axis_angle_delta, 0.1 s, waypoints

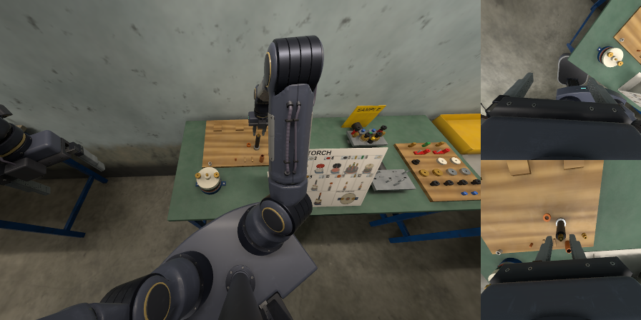R 431 -391 150, 0 0 -100, -49 -87 0, 34. L 384 226 409, 0 0 -100, 0 -100 0, 110. Base. Head -32 59. Camera 30 -36 765, 44 -27 -86, -52 -85 0

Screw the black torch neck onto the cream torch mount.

right position: 0.1 0.0 -2.9
left position: 0.0 0.0 0.0
base: 0.0 0.0 0.1
head: 0.7 -0.6
